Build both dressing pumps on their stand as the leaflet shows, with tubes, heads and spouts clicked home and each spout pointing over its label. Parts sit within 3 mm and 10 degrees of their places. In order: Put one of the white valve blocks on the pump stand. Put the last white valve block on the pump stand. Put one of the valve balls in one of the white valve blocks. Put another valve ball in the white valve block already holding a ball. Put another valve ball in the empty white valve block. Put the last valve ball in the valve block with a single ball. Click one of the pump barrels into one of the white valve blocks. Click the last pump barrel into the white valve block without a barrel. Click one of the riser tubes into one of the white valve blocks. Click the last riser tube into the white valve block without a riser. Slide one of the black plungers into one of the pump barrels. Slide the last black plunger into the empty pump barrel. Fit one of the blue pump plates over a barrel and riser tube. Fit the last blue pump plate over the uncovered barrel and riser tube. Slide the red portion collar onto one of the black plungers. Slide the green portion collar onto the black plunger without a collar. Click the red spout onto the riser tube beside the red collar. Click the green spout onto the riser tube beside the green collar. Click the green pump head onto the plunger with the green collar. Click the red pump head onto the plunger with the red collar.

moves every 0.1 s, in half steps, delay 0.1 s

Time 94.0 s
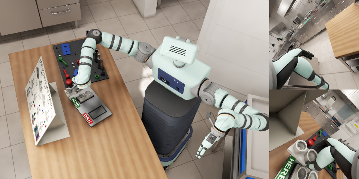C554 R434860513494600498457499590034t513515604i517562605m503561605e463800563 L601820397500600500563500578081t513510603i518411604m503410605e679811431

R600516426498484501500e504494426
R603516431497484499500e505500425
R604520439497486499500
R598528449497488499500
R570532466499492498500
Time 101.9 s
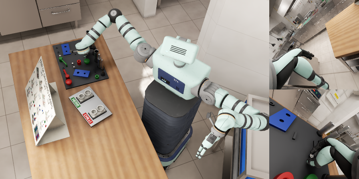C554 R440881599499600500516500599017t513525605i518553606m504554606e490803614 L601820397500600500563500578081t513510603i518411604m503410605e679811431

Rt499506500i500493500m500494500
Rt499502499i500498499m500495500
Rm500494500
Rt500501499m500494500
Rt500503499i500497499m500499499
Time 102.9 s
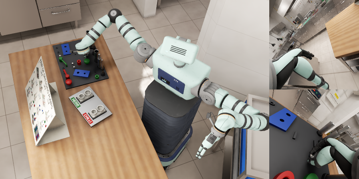C554 R440881599500600500516500599009t513527604i518550605m503547605e490803614 L601820397500600500563500578081t513510603i518411604m503410605e679811431

R503444479500494500500
R510436445500486500500e498492496
R513442417500480500500e483496486
R513458402500476500500e468496473
R513474398499476498500e457500463
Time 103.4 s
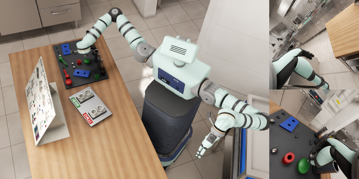C554 R442868586499600500504500600009t513527604i518551606m503546605e491801614 L601820397500600500563500578081t513510603i518411604m503410605e679811431

R514484395499476498500e451504456
R515490394500474500500
R515494394500474500500
R515496394499474498500
R513500393499474498500
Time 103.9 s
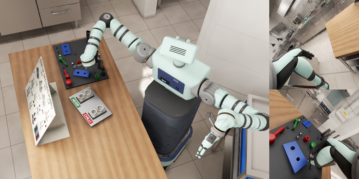C554 R445865557500600501480499598009t513527604i518551606m503546605e478802601 L601820397500600500563500578081t513510603i518411604m503410605e679811431

R514504395498474501500
R514506395498474501500
R515508397497476499500e462506412
R515510397497476499500e469500404
R513514413498478501500e480494412
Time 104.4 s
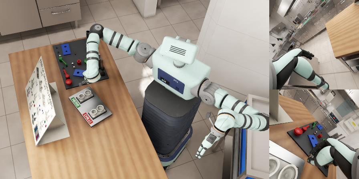C554 R449867527500600500457500591009t513527604i518551606m503546605e465805579 L601820397500600500563500578081t513510603i518411604m503410605e679811431

R510520440500484500500
R506516469498492501500
R502508490
hold
hold
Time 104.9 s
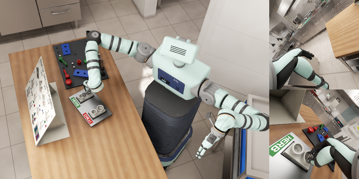C554 R451871515500600500449500586009t513527604i518551606m503546605e461805565 L601820397500600500563500578081t513510603i518411604m503410605e679811431

hold
Rt500503499i500497499m500499500
R501498502t500501500i500499500m500499500
Rt500499500i500501500m500501500
R499498503t500498500i500502500m500502500
Rt500498500i500503500m500503500
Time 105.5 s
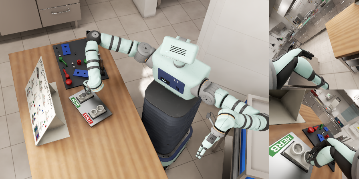C554 R451871515500600500449500586011t512526605i518551606m503547605e461805565 L601820397500600500563500578081t513510603i518411604m503410605e680811431

R500494504t500497500i500503500m500504500
R496482515500504500500t500495500i500506500m500509500
R486470533500512500500t500497500
R474472558500522500500i500503499m500506500
R462480581500530500500
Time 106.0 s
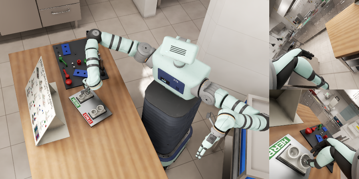C554 R450869517500600500451500587020t512522605i518556606m503553605e462804569 L601820397500600500563500578081t513510603i518411604m503410605e679811431

R456488592500534500500
R457494594500536500500
R459498593502534499500
R456498592502534499500
R456500592501536502500
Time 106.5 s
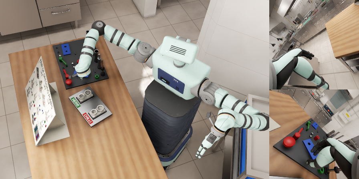C554 R438866542501600500482501598024t512521605i518558605m503557605e468803586 L601820397500600500563500578081t513510603i518411604m503410605e680811431

R459504593501536502500
R459508593501534502500
R458510592501534502500
R459514589501534502500
R463520583500530500500
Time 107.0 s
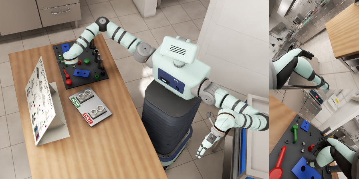C554 R427868565500600500512500599024t512521605i518558605m503557605e472804595 L601820397500600500563500578081t513510603i518411604m503410605e679811431

R474526558500522500500
R485528531501512502500
R494518511
R501506502
hold
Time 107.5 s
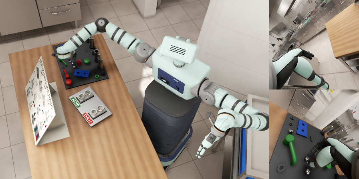C554 R419875581500600499533500595024t512521605i518558605m503557605e471805594 L601820397500600500563500578081t513510603i518411604m503410605e679811431

hold
hold
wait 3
R504496500
hold
hold
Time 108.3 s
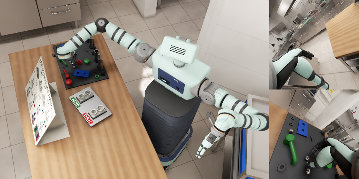C554 R419875581500600500532500595024t512521605i518558605m503557605e471805594 L601820397500600500563500578081t513510603i518411604m503410605e679811431

hold
R504506498i500499500
R505516498
R504522500
R503524501
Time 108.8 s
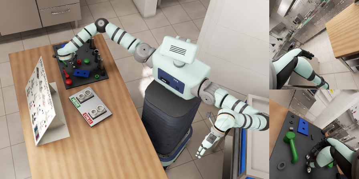C554 R420877581500600500532500595024t512521605i518557605m503557605e471806594 L601820397500600500563500578081t513510603i518411604m503410605e679811431

R503518501
R501510502
R501504502500500500500
R503500501t501501500
hold
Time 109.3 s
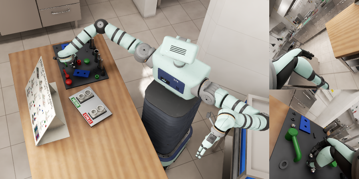C554 R420881581500600500532500595024t512521605i518557605m503557605e470807593 L601820397500600500563500578081t513510603i518411604m503410605e679811431

hold
R499500503t500503500i500498500m500497500
Rt500505500i500496500m500495500
R499502503
Rt501506500i500496500m500495500
Rt501506499i500496500m500495500
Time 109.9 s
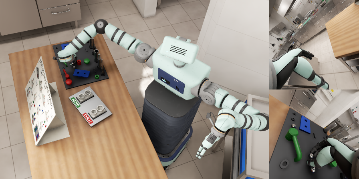C554 R420881580500600499532501595018t512523605i518554605m503553605e470807593 L601820397500600500563500578081t513510603i518411604m503410605e679811431

Rt501507499i500496500m500495500
Rt501507499i500496500m500495500
Rt501501500i500501500m500495500
Rm500495500
Rt501503499i500498499m500500499
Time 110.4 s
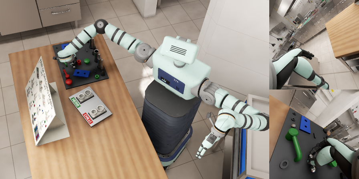C554 R420881580500600499532501595010t512526605i518551605m503546605e470807593 L601820397500600500563500578081t513510603i518411604m503410605e679811431

Rt501508498i499494499m500500499
hold
hold
R501498502i500496499
R504476494500498500500
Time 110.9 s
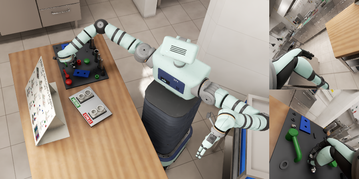C554 R419881581500600500532500595009t512526605i518550605m503545605e470807592 L601820397500600500563500578081t513510603i518411604m503410605e679811431

R507452481500490500500
R520442447500472500500
R532446411500456500500
R536458387500446500500
R538470377502442499500
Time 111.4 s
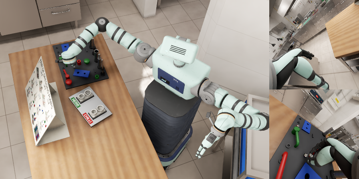C554 R424870566499600500508500600008t512527604i518551606m503545605e472804594 L601820397500600500563500578081t513510603i518411604m503410605e679811431

R539480374501440497500e478492453
R539484374499438498500
R539488374497438499500
R540494376497440499500
R538502377500440500500
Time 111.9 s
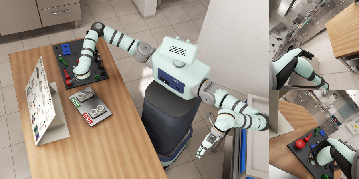C554 R434866531500600500452500588008t512527604i518551606m503545605e466803581 L601820397500600500563500578081t513510603i518411604m503410605e679811431

R536510385500444500500
R528522417499460498500
R518528452497476499500
R507520481497488499500
R501506497
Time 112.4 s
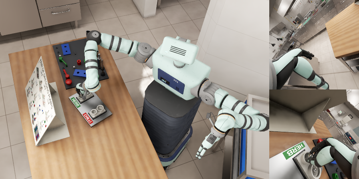C554 R442871508500600501422499563008t512527604i518551606m503545605e462804565 L601820397500600500563500578081t513510603i518411604m503410605e679811431

hold
hold
R501498502
hold
hold
R500498504
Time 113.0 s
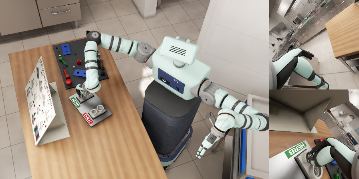C554 R442871508500600500422500563008t512527604i518551606m503545605e461805564 L601820397500600500563500578081t513510603i518411604m503410605e679811431

Rt502505499i499494498
hold
hold
Rt501503499i500497499
R501500502t500501500i501500500
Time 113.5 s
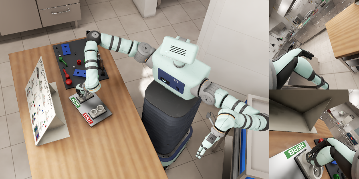C554 R441871508500600500422500563009t512527605i518551606m503545605e461805565 L601820397500600500563500578081t513510603i518411604m503410605e679811431

Rt500499500i500501500m500501500
Rt500498500i500502500m500502500
Rt500497500i500503500m500503500
R500496504t500496500i500503500m500504500
R496484520500498500500t500492500i500508500m500510501
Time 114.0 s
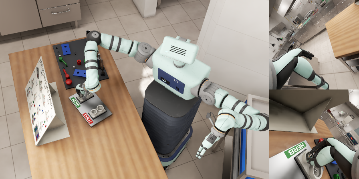C554 R442871508500600500422500563012t512525604i518552605m503547604e461805565 L601820397500600500563500578081t513510603i518411604m503410605e679811431

R490470540500494500500t500495500
R481474570500490500500t500499500i500503500m500507501
R475484595500486500500m500503500
R471494605500484500500
R469500606500484500500
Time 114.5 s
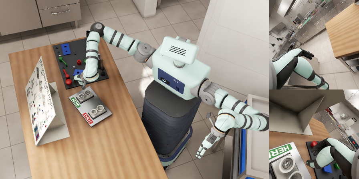C554 R437867525500600500417500555024t512521605i518558606m503557605e466803581 L601820397500600500563500578081t513510603i518411604m503410605e679811431

R470504604500484500500i500499500
R471506605500484500500
R471506605500484500500
R473508605501484502500
R472512603501486502500e559506557
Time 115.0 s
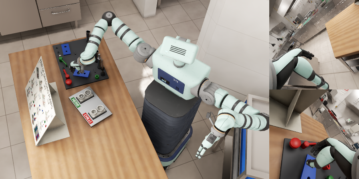C554 R429869551501600500410501543024t512521605i518558606m503557605e481802606 L601820397500600500563500578081t513510603i518411604m503410605e679811431

R474516598500486500500e552510547
R480520573500488500500e535508528
R489522544
R496514520501498502500
R498504505
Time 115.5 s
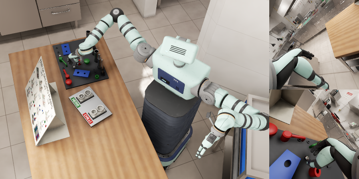C554 R423875573500600500406500533024t512521605i518557606m503557605e493804616 L601820397500600500563500578081t513510603i518411604m503410605e679811431

R501498502500500500500
R503496501
hold
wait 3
R502498499
hold
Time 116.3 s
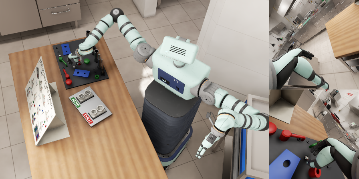C554 R423875573500600500405500532024t512521605i518557606m503557605e493804617 L601820397500600500563500578081t513510603i518411604m503410605e679811431

hold
R503496501
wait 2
R501506502
R501516502
R500522500
